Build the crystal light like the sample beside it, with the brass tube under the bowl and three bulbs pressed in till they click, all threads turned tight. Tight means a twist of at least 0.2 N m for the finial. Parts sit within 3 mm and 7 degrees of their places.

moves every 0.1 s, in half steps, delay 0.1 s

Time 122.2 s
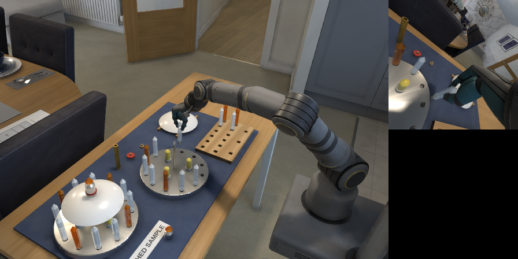C536 R489665476501600500431500572005t513525604i513550605m506537554e560603402

R468522482
hold
hold
hold
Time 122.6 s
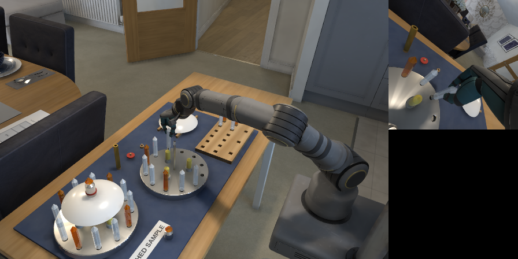C536 R483668472501600500431500572005t513525604i513550605m506537553e558606401

R501500502
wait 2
R501502502
R501504504
R501508504
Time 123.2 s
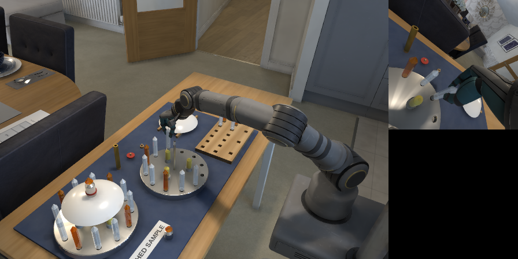C536 R483668472500600500431500572005t513525604i513550605m506537553e558606401

R501510504
R501512504
R501512504
R501512502
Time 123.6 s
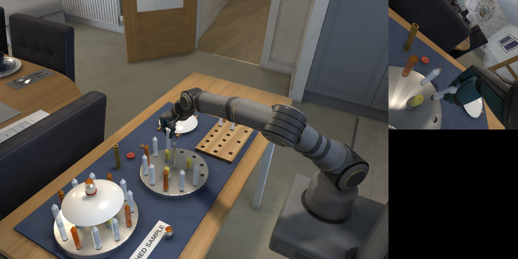C536 R483670473500600500431500572005t513525604i513550605m506537553e557607401

R501512502
R499512503
R499512503
R501510502
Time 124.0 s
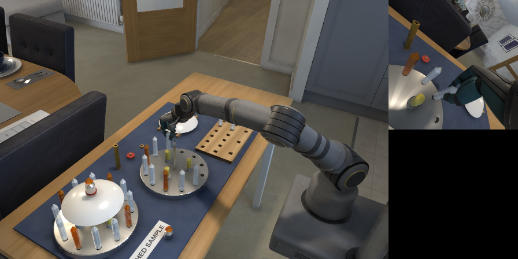C536 R483672473500600500431500572005t513525604i513550605m506537553e557607402

R501506502
hold
hold
hold
Rt501504499i500496499
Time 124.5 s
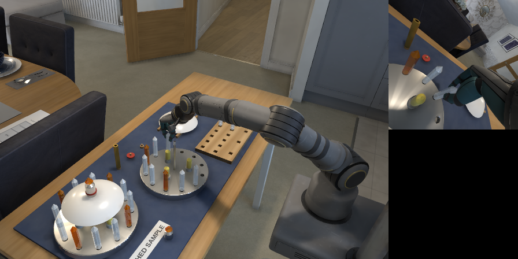C536 R483673473500600500431500572005t513525604i513550605m506537553e557607402

Rt500499500i500499500
Ri500501500
Rt500499500i500502500
Rt500498500i500502500
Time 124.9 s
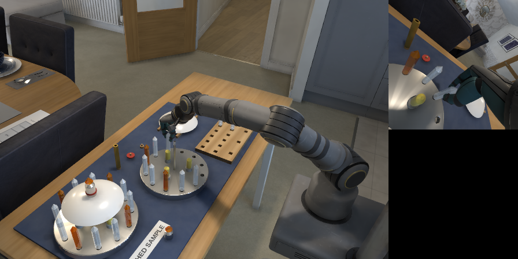C536 R483673473500600500431500572008t513524604i513552606m506537553e557607402

Rt500497500i500503500
Rt500495500i500506500m500500502
Rt500497500m500499506
Rt500499500m500499506
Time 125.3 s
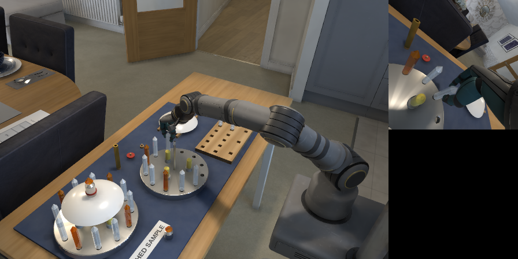C536 R483673473500600500431500572014t513520604i513556606m506537555e557607402

Rm500500505
R501490502m499500504
R501472502
R513454512
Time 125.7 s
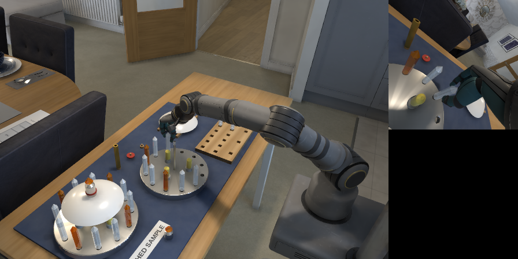C536 R483673473500600500431500572015t513520604i513559606m506536561e557607402

R534440534
R562444560
R583454582e533458537
R596470594e535460547
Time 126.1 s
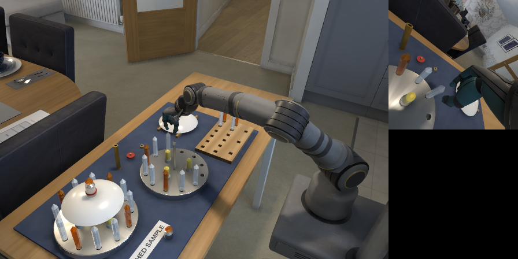C536 R487665477500600501431500572015t513520604i513559606m505536562e559603403

R603482600e535464553
R606488603500498500500e536468559
R607492605e533474562
R607496605e531480563
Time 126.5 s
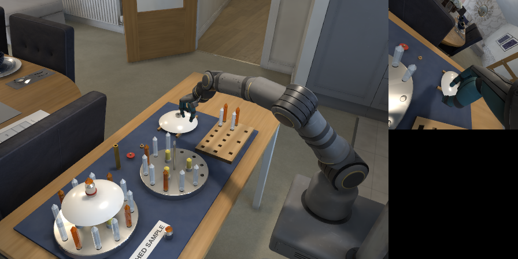C536 R504661493500600500430500572015t513520604i513559606m505536562e566596414

R607500605e528486567
R606502603e526492567
R606504603e523500571
R606508603501498502500e519508572
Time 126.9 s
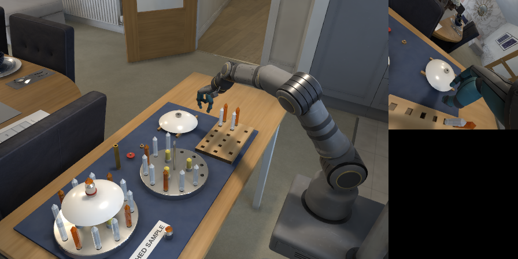C536 R520661509500600500430500571015t513520604i513559606m505536562e570595424

R606512603e519514576
R593528593
R575552574
R549566550
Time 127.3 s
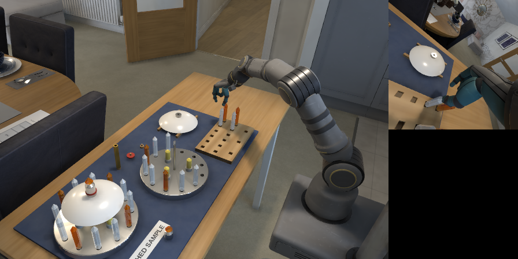C536 R536664524499600500429499571015t513520604i513559606m505536562e573597435

R528566528
R513550512
R504530505
R503516501
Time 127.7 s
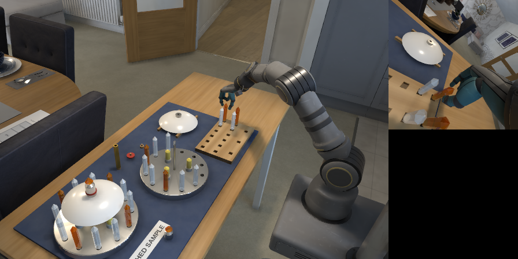C536 R541673529499600500429499571015t513520604i513559606m505536562e573600440

hold
hold
hold
hold
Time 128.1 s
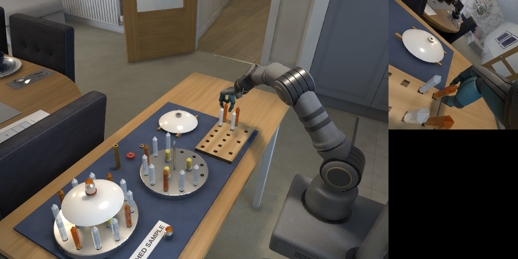C536 R541675529499600501429499571015t513520604i513559606m505536562e573600440

hold
hold
R497500499
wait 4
Rt500505500i500494500
R503498501
Rt500505500i500493500
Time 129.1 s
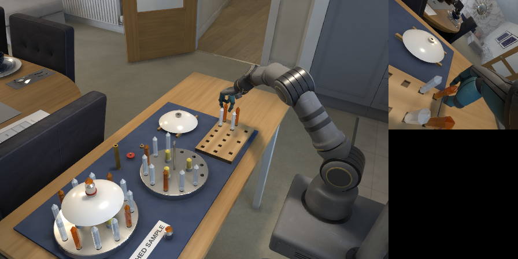C536 R540675529499600501429499571013t513521605i513558606m505536562e573600440

Rt500504500i500493500
Rt500504500i500493500
R500498500t500502499i500496498
R500484500t500507498i501493497m500501498
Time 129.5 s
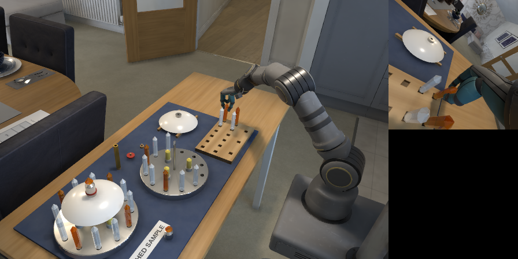C536 R541674529499600501429499571006t513525605i513551607m505536562e573600440

R500466500t501509497i502492496m501500497
R499432498
R499404496t501510498i501492498m500500497
R496380491t501509498e510476470
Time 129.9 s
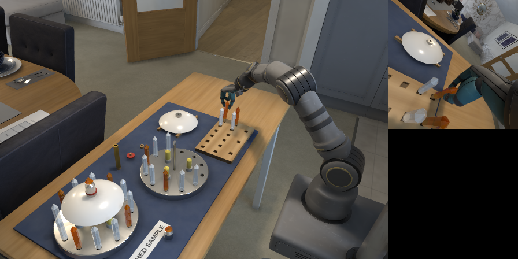C536 R541670529499600501429499571005t513525604i514550605m506536560e573599439

R492370479m500500497
R487380454
R478400427
R470436398i502490497m500500497
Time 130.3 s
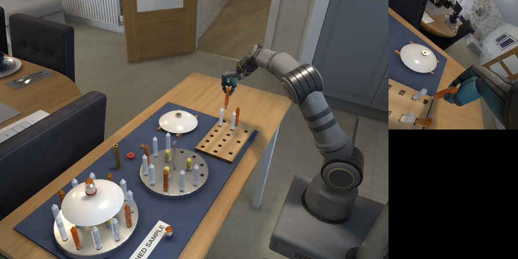C536 R539650525499600501429499571005t513526604i513551606m506537556e577593431

R464466379
R460486368497498499500e557454408
R460496363e567460417
R460500368i501491497m500501499e570468430
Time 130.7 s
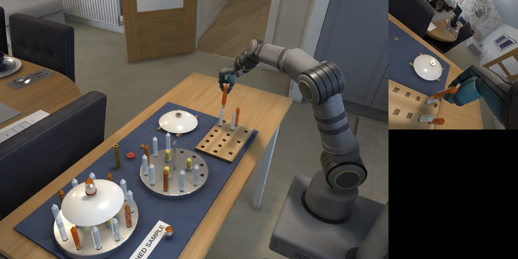C536 R534643507499600501429499571005t513526604i514550606m506537554e585585416

R463502375e574474446
R462504378e553484443
R461506376e527496425
R458504368
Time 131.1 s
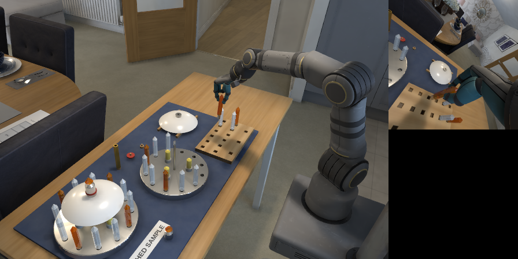C536 R528644487500600500429500571005t513526604i514550606m506538553e593582407

R458504364
R458508362
R458518362
R460536368
